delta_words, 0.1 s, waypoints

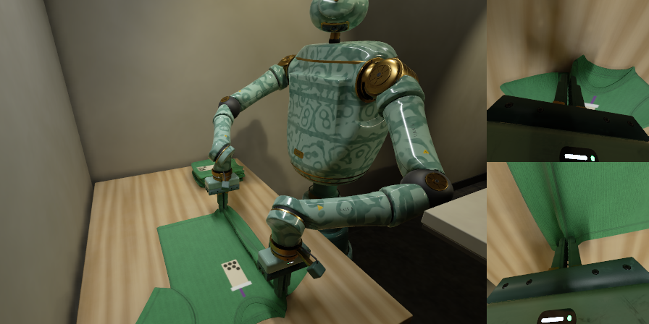R -74 527 795, -1 100 0, -91 -1 -42, 4. L 90 528 446, -1 100 0, -91 -1 -42, 4. Base. Camera 560, 0 40 92, 100 0 0

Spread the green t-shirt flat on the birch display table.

R left 5 up 15 near 2 ccw 1 close 4 L left 4 up 16 near 2 open 1 B500500500
